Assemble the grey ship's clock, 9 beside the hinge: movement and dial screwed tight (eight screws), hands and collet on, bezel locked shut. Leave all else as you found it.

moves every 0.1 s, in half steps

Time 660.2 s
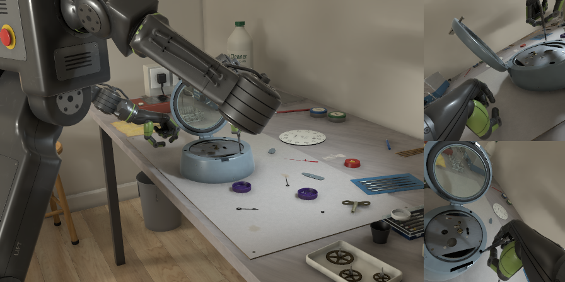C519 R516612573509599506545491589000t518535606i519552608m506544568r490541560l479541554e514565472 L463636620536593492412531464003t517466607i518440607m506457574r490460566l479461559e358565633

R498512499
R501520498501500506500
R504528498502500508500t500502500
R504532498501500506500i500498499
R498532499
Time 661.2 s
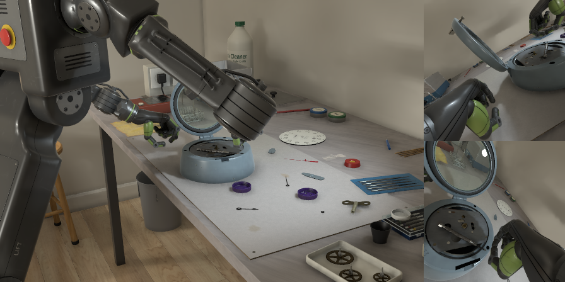C519 R516621572504600506545492589000t518538605i520550607m506544566r490542559l479541553e512568471 L463636620536593492412531464003t517466607i518440607m506457574r490460566l479461559e358565633

Rt500496501i499507501m500500504r500500502l501499502
Rt500492502i498513501m500499507r500500504l500499504
Rt500491503i498513501r500500504l500499503
Rt500494501
Rt500497499m500501502r500500502l500500502
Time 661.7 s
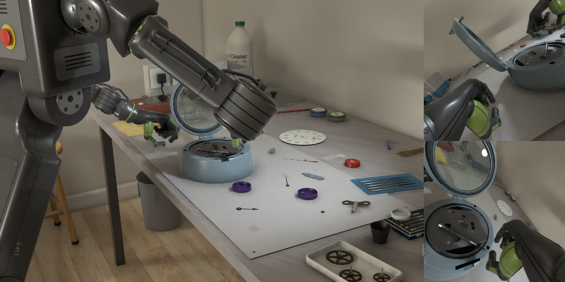C519 R516621572504600506545492589010t518529607i517565608m506543573r490542564l478539557e512568471 L463636620536593492412531464003t517466607i518440607m506457574r490460566l479461559e358565633

Rr500500502
hold
Rr500499501l501500501
hold
Rr500499501
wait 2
R460498514499496504500t500501500i500499500
R422502527497494508500
R422508527498494506500
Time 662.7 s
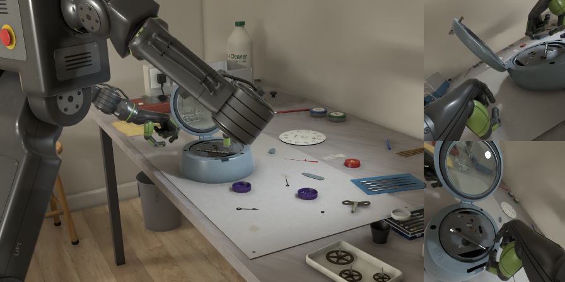C519 R508622575501600506544494590010t518529606i517565608m506544574r490540566l479539559e510572475 L463636620536593492412531464003t517466607i518440607m506457574r490460566l479461559e358565633

R443514520499496504500
R467520509
R489520502
R499512497
R499502497
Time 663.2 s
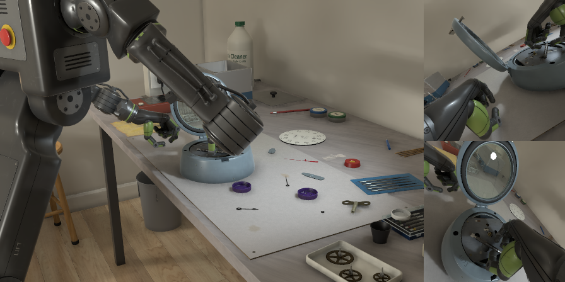C519 R500627578499600505542496591010t518530606i517564608m506544574r490540566l479539559e507577478 L463636620536593492412531464003t517466607i518440607m506457574r490460566l479461559e358565633

hold
hold
hold
hold
R500498500
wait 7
R499500497
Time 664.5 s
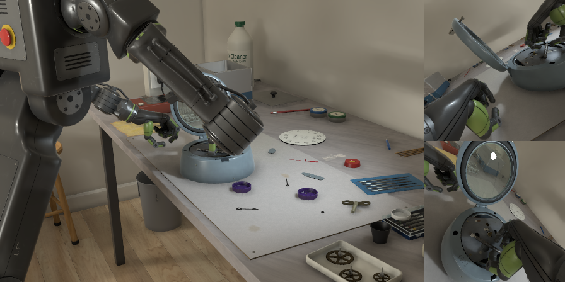C519 R501627578499600505542496591010t518530606i517564608m506544574r490540566l479539559e507577478 L463636620536593492412531464003t517466607i518440607m506457574r490460566l479461559e358565633

hold
R498502499
R498502499
R498502499
R498502499
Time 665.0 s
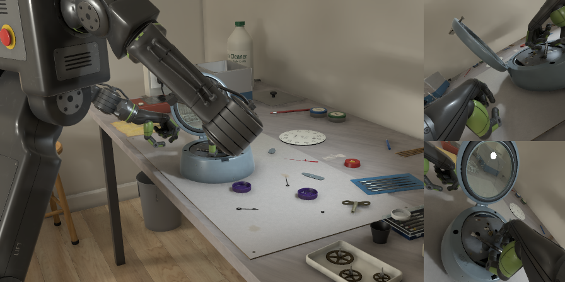C519 R501628578499600505542496591010t518530606i517564608m506544574r490540566l479539559e507577478 L463636620536593492412531464003t517466607i518440607m506457574r490460566l479461559e358565633

R498502499
R498502499
hold
R498500499
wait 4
Rt500504500i501495500
